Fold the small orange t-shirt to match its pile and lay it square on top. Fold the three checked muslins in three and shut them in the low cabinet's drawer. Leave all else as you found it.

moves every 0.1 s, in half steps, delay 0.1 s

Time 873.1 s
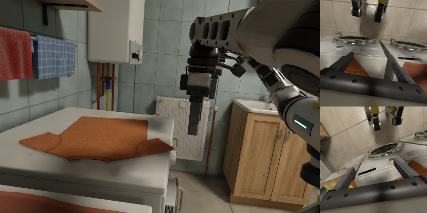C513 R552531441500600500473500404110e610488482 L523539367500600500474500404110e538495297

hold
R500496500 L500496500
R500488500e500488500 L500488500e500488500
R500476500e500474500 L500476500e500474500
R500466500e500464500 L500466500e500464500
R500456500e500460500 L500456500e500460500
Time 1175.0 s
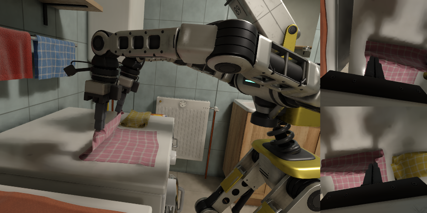C513 R462546428470595499498500600002e522491485 L459546380487599501511500599002e532492349

R467486510501496523500 L471484504500494516500
R461510507501500523500 L464508502500498516500
R459520504501500523500 L460522497500498518500
R461520504501500523500 L460522497500500518500
R461520504501500523500 L462520499500500518500
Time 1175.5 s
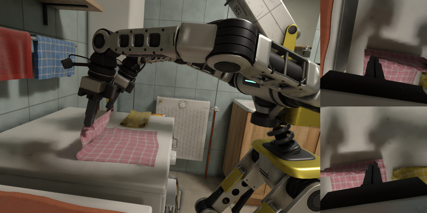C513 R453548429453588499498500600002e522491487 L451548380474596502510500600002e531493350

R467520505500500521500e499504498 L466520498500500516500
R495520504499500508500 L495520497500500503500
R528518502502500496500 L527518495498498489500
R544520502502500487500 L544518496496498483500
R547522502501500486500 L546520495497500481500
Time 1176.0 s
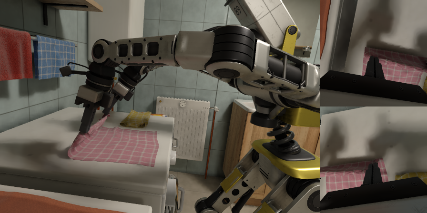C513 R454553429449586498497500600002e522491488 L453553381475597502509501600002e531495349

R544530502501500489500 L546528495498500483500e507494486
R544536502502500490500 L549536495497500484500e507498483
R544542502502500493500 L549538495497500487500
R541540501502500493500 L544538496498500486500
R527524500 L527524495
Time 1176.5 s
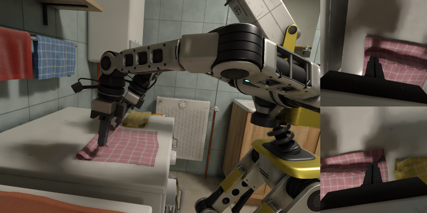C513 R466562428456590498497500600002e522493491 L465562380488599501510500600002e533496344

R510508502
L503502497
hold
hold
R501502504502500499500 L500500497499498498500
R505508503500502494500 L506506498499498496500
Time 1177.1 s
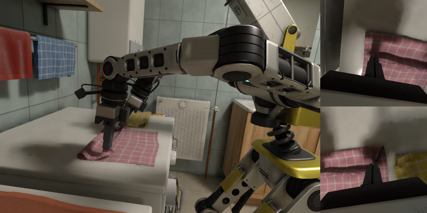C513 R467563428457590499498500600002e522493491 L466563380490599501509500600002e533496344

R513512502501502489500 L513514497498496491500
R515516503502504487500 L516518497496496490500
R515516503502504487500 L516518497498496491500
R510514502501502489500 L510516496498496494500
R504512502502502490500 L505512496
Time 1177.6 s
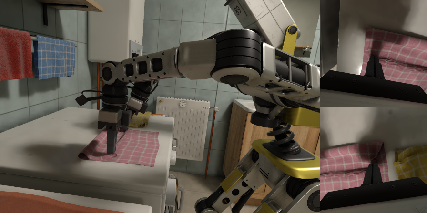C513 R471567428467594500501500600002e521495490 L470568380497600500506500600002e532498344

R503512503502502493500 L502510499
R503510503502500493510 L502510496500498500510
R500508506502500496506 L500506494500498500506
R501504504500500497497 L500502494
R501500504500500500500 L500500497499500498497
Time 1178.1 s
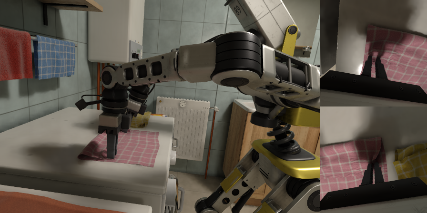C513 R471569429471596501502499600007e521497489 L470569379497600500505500600007e532499344

R500500506500500500507 L500502494499500498508
R498500507 L500504494
R500500506500500500505 L500502494500500500505
R501500504 L500500494
R500500506500500500505 L500500494500500500505
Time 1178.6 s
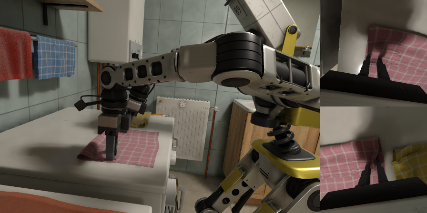C513 R471569431471596501502499600019e521497491 L470569377498600499505501600020e532499343

R500500506 L499500493
R500500506500500500505 L498500494500500500504
R501500507 L500502494
R501500507500500500505 L500502494500500500505
R500500506 L500500494
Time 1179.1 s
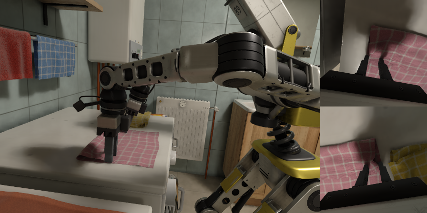C513 R471569433471596501502499600034e521496493 L470569376498600499505501600034e533499342

R500502506 L500500494
L499500496
hold
L500502500
hold
R500498500 L500498500
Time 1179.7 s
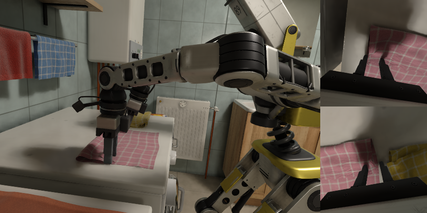C513 R471569433471596501502500600034e521496493 L470569375498600499505501600034e533499342

R502488499 L500486500500502503500
R500476497 L498474501501502504500
R500470497 L500468503
R503470497498500501497 L503468500501500504497
R520468499 L518468500502500511500
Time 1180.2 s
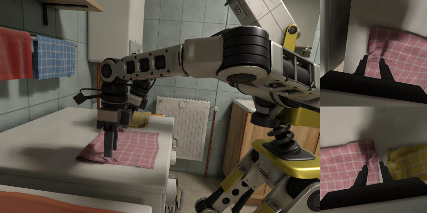C513 R471563433470595501502500600031e522494494 L470563375495600500506500600031e535496340

R540468497500500503500 L537468500501500520500
R548468498501500504500e514464517 L547470499501500523500
R548470498501500504495e515464514 L547470499503500521495
R547472499501500504500 L545470500501500520500
R544474499500500503500 L543472500500500518500e545474463
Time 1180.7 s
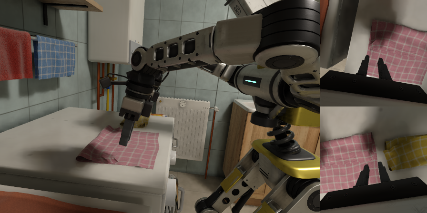C513 R483554432467594501501500600026e526485498 L481555375475597501506500600026e547488326

R528482499500500503500 L527482500501500513500
L510494499
hold
hold
R510510496501502510500 L509510498501502510500
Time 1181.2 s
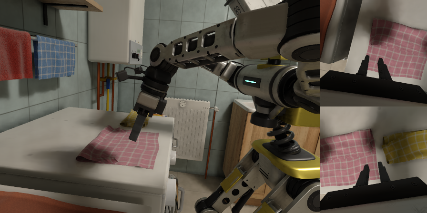C513 R487552432465594501501500600026e527483499 L485552375470595502506500600026e551486323

R519518494501502520500 L516518497503504521500
R523520493500502524500 L520520493502504527500
R522520494500502524500 L519520494502504527500
R522522494501502526500 L520520496504504526500
R523520493501502526500 L520522496504504526500
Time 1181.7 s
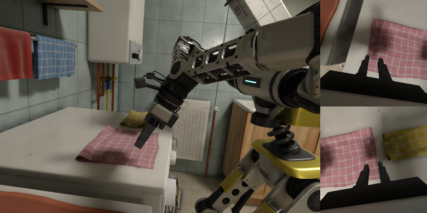C513 R492558431446584502504500600026e527482495 L490558374449586505509500600026e558490315

R524520495501502523500 L520520496502504527500e528546465
R523520496501502523500 L520520496502504527500
R522520494501504526500e493504456 L522520494502504527500
R522520494501504523500e493508453 L520520496503504524500
R515520495501502513500e495512467 L511518498502502514500e515538484
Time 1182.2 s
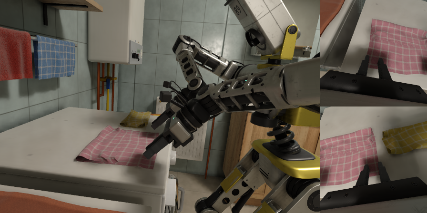C513 R499563429428569504506500600026e525483485 L496564372429570510513500599026e566501307

R504522499 L503520500e503532495
R498522501 L500522500e496518501
R500520500 L499520498
R502514499 L500512500
R500504500
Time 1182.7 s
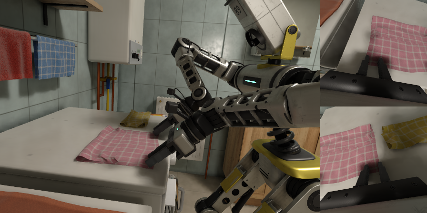C513 R499568429428569505507500600026e524486482 L496568372428569510513500599026e566506306

R500502500500498500500
hold
R500502500500500500500
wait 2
R500504500 L500504500
R500506500500500500496 L500506500500500500497
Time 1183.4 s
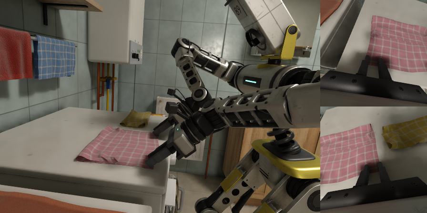C513 R499568429427568504506500600026e524486482 L496568373428569510513500599026e566506306

hold
R499506498500500497497 L498506501500500500496
R499506496 L500506503
R499506496500500497496 L500506503499500498496
L501506504
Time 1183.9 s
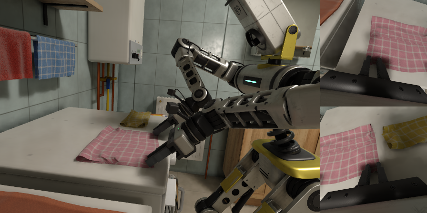C513 R499568429427568504506500600015e524487481 L496568373428568510513500599015e565507307

R500506497500500497496 L501506504500500497496
R500506494 L500506506
R500506494500500497497 L500506503502500499497
L500506503
R500506497500498500497 L500506503499500498497
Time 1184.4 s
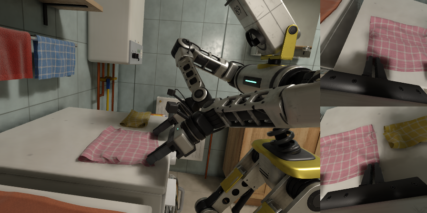C513 R499568428427568505507500600008e524487481 L496568374428568510513500599009e565507307

R499506496 L501506504499500498500
R500506497500500497500 L500506503
R500506497 L500506503
R500506497
hold
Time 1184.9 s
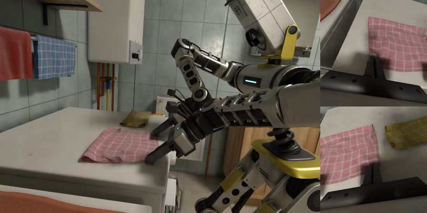C513 R499568427427568504506500600002e524487480 L496568375428568510513500599003e563507308

L500506500499500498495
hold
hold
hold
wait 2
R494488500501498492500 L493488498501500492500
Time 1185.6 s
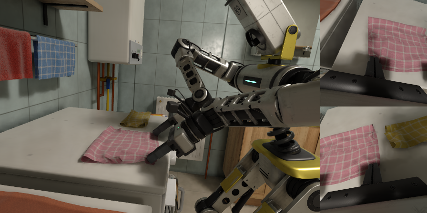C513 R499568426427568504506500600002e524487480 L496568375428568509513501599002e563507308

R490472501500498484500 L487472498500500484500
R487460503500498484500 L486460499497500484500
R487458503498498483500e513470534 L487460501497500484500e494460511
R479464503499498480500 L479464500497500481500e485456519
R473470502499500477500 L472470501497500479500
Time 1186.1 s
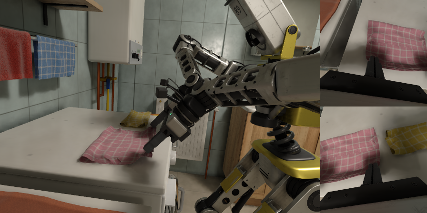C513 R495559427438579502504500600002e526481489 L492559375439579508514500599002e561497310

R470472502500500476500 L469472501497500476500
R470472502499500474500 L469472501496500474500
R471472504499500474500 L470472502496500474500
R470476505500500476500 L470474502497500476500
R464486505500500479500 L466484503497500479500
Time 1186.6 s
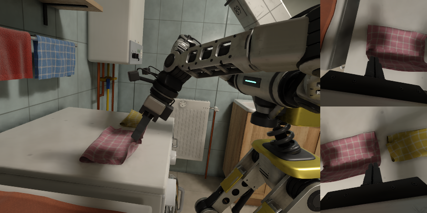C513 R486551428460592502504500600002e527481494 L483550376461592506514499599002e553490319

R461496504499500480500 L460498503496500477500
R460502506499500480500 L457504503496500477500
R459504504500500482500 L457504503496500480500
R459504504500500482500 L460502503496500480500
R459504504500500482500 L460504503496500480500
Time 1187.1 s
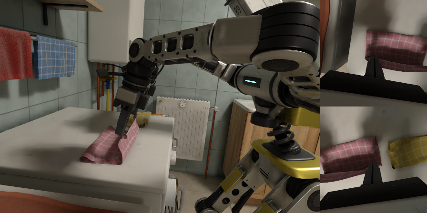C513 R475551429478598501504500600002e524488491 L472551377481598503514500599002e541491331

R460516506500500484500 L460516503497500484500
R461528504499500487500 L462528502498500489500
R463534503499500490500 L463534503498500489500
R464534505499500490500 L463534503498500489500
R464534505499500490500 L463532503498500489500
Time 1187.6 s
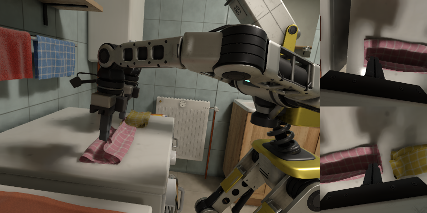C513 R466558430489599500504500600002e521497482 L463558378493600502514499599002e531498346

R467530502501500492500 L466530500496500490500
R480518501500500494500 L479520500498500494500
R493506501
hold
hold
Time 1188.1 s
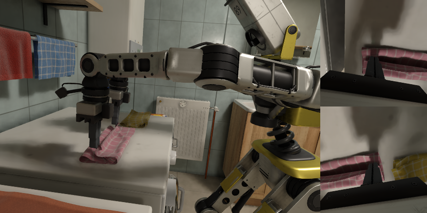C513 R461562430494600500504500600002e520502476 L458562378498600500514500599002e528503356

hold
hold
R494502502501500502500 L494502500
R488504505501500502507 L487504501501500502510
R490504506 L489504499498500501507
R494500505500498500510 L493502495498500501500
